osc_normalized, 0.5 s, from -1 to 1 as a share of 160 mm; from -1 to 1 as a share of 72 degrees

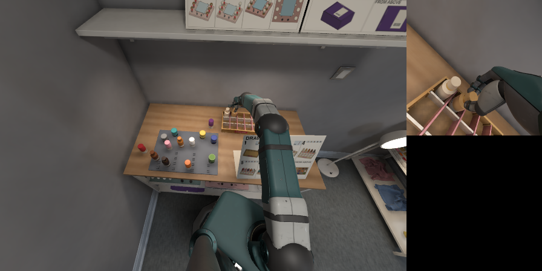R 695 421 107, 1 -1 -100, 83 56 1, 18, tips 15 29 124, 24 60 125, 6 62 125. Base. Head 35 58. Camera -3 213 850, 43 30 -85, 58 -82 0

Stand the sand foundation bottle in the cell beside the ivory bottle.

[-0.004, -0.002, -0.036, 0.000, 0.000, 0.000, 0.94, -0.004, -0.042, 0.013, 0.003, 0.024, 0.006, 0.002, 0.019, 0.003, 0.000, 0.000, 0.000, 0.000, 0.000]
